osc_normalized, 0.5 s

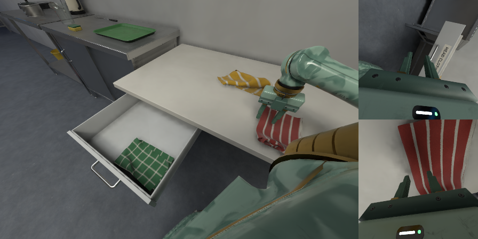R 268 -507 834, -7 -2 -100, -93 -36 8, 44. L 379 338 703, 62 -57 -54, 40 -37 84, 32. Base. Head -35 50. Camera 211 -44 1194, 53 -37 -77, -57 -82 0

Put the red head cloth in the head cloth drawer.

[-0.004, -0.004, -0.054, 0.000, 0.000, 0.000, 0.20, 0.000, 0.000, 0.000, 0.000, 0.000, 0.000, 0.42, 0.000, 0.000, 0.000, 0.000, 0.000]
